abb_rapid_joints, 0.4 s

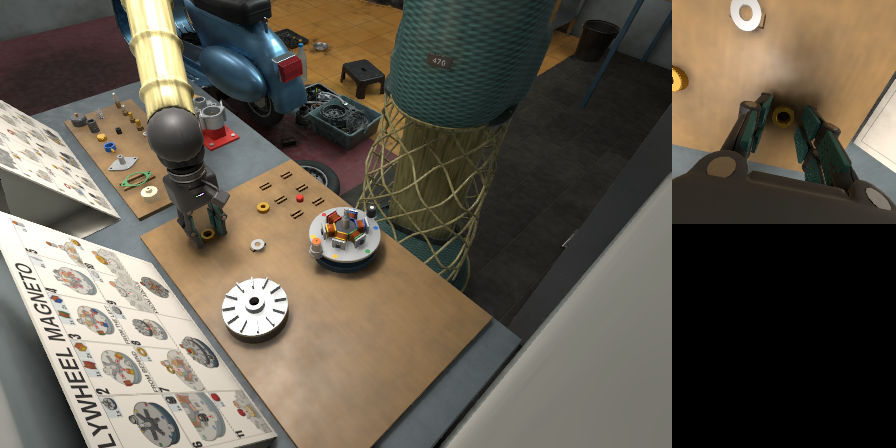R joints 114 44 47 101 -77 -62 -23, 757 -270 35, 0 0 -100, 94 -33 0, 42. Torso joints 683. Base. Camera 1115 207 655, -60 -30 -74, -48 88 3
MoveAbsJ [113.6,43.7,46.9,101.1,-76.7,-61.8,-23.0], vmax, fine, tool0;
g_MoveTo 41.6;
Set_torso [682.9];
Set_base [0.0,0.0,0.0];

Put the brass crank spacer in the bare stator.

MoveAbsJ [113.5,43.7,47.0,101.0,-76.7,-61.7,-23.5], vmax, fine, tool0;
g_MoveTo 20.1;
